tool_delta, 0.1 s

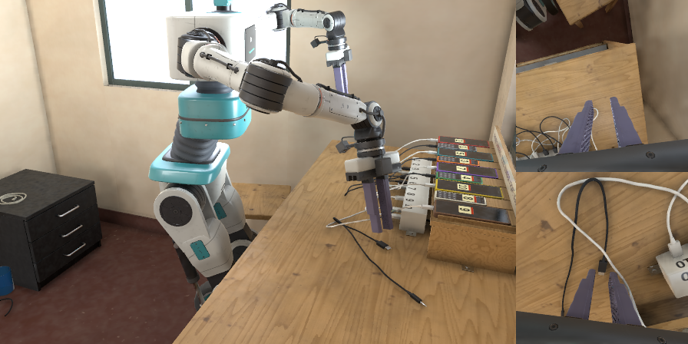R 290 505 923, 17 94 -30, 87 0 49, 24. L 306 343 1594, 18 98 -2, 45 -6 89, 30. Base. Camera 557, 0 37 93, 100 0 0

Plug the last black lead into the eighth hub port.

R504500514500500499498 L500500500 B500500500
